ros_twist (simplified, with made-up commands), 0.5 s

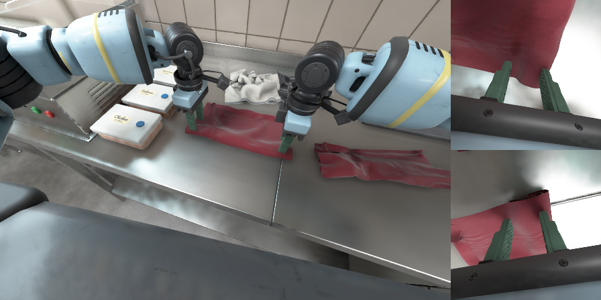R 507 -89 31, -4 2 -100, -99 11 4, 38. L 536 175 33, -4 0 -100, -99 13 4, 40. Base. Head 12 54. Camera 195 15 393, 57 12 -81, 20 -98 0

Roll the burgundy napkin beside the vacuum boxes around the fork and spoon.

right_twist: {linear: {x: 0.001, y: 0.000, z: -0.027}, angular: {x: 0.00, y: 0.01, z: 0.00}}
right_gripper: {position: 0.038}
left_twist: {linear: {x: 0.000, y: 0.000, z: -0.032}, angular: {x: 0.01, y: 0.01, z: 0.00}}
left_gripper: {position: 0.040}
cmd_vel: {linear: {x: 0.000, y: 0.000}, angular: {z: 0.000}}
head: {pan: 0.00, tilt: 0.00}
